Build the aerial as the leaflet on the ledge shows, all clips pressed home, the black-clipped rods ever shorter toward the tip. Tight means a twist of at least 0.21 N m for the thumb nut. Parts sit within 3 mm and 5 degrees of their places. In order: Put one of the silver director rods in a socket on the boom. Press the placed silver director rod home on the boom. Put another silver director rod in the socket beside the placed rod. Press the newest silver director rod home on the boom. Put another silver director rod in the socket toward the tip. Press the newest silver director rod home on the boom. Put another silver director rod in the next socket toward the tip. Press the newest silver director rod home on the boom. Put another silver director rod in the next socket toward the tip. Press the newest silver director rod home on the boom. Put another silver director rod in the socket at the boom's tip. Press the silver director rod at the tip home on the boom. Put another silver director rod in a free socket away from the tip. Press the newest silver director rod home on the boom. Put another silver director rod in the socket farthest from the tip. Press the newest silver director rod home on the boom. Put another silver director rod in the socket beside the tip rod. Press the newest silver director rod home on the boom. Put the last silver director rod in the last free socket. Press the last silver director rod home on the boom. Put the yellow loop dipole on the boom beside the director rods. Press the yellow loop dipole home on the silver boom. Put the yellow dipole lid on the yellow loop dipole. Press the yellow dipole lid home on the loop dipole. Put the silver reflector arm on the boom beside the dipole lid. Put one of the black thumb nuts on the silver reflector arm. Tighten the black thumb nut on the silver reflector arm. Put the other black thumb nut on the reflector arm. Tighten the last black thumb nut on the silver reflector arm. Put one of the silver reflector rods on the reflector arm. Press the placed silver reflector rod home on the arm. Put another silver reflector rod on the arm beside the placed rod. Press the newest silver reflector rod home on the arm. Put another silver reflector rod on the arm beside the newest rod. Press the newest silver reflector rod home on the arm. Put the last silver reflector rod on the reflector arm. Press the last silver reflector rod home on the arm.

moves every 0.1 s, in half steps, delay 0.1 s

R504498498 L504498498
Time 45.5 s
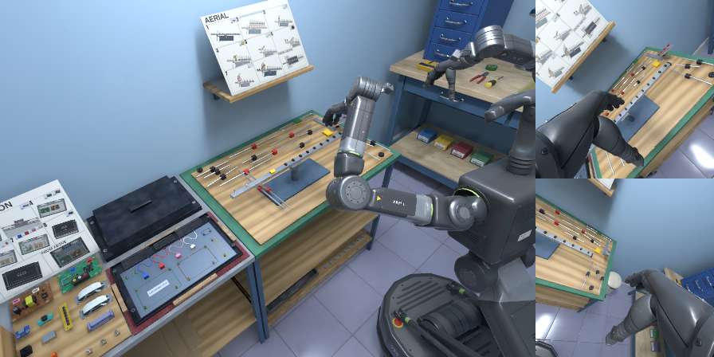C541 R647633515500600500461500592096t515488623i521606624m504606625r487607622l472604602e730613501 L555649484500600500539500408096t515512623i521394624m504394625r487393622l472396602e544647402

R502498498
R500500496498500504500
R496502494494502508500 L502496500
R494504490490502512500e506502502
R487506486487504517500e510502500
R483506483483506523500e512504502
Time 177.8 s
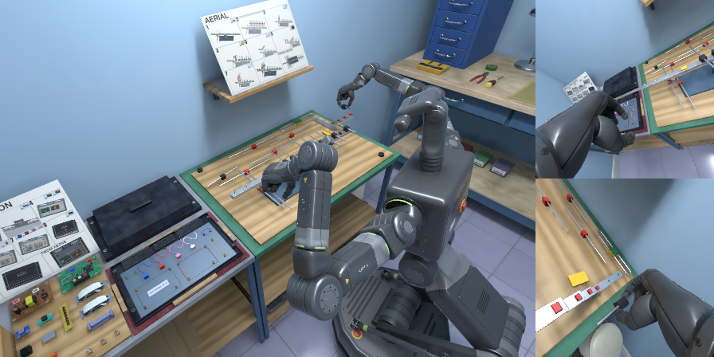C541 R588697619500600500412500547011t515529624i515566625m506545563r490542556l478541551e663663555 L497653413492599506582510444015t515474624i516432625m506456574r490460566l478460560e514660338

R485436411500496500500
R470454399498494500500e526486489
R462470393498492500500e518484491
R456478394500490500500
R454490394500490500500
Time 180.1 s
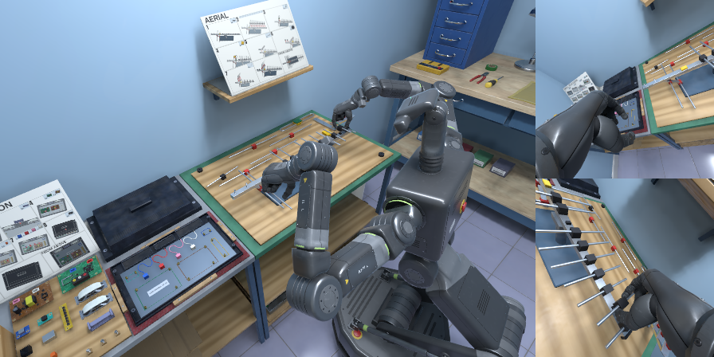C541 R570691555501600499407501536012t515529624i515566625m506545563r490543556l478542551e670658552 L496653412492599506582510444015t515474624i516432625m506456574r490460566l478460560e514661338

hold
R504504498500504500500
R506510498500508502500
R504512500
R502510500
R502510500
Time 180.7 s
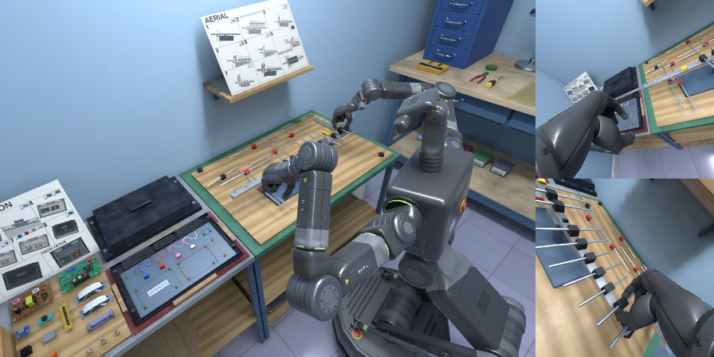C541 R571693555500600499408500539012t515529624i515566625m506545563r490543556l478542551e671659552 L496653412492599506582510444015t515474624i516432625m506456574r490460566l478460560e514661338

R502508500
R502506498
R502504498
R502504500
R500502500
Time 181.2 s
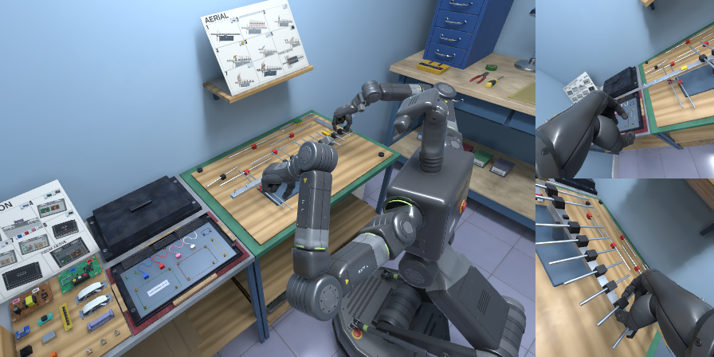C541 R571696555500600499408500539012t515529624i515566625m506545563r490543556l478542551e671660553 L496653412492599506582510444015t515474624i516432625m506456574r490460566l478460560e514661338

hold
hold
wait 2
R502502500t501509498i501490497
Rt500503499i500497499
R502500500t500499500i500501500
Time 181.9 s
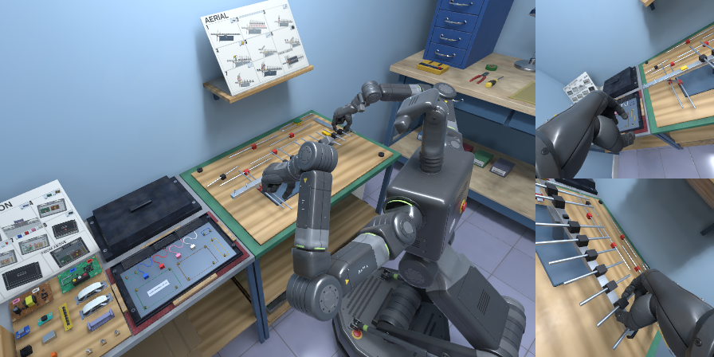C541 R571696555500600499408500539012t515529624i515566625m506545563r490543556l478542551e671660553 L496653412492599506582510444015t515474624i516432625m506456574r490460566l478460560e514661338

R502496500t500499500i500501500
R502486500t500498500i500502500
R500478500t500498500i500502500
R498474500t500495500i500505500m500499502r500499501l500499501
R496476500t500498500i500501500m500499505r500499502l500500503
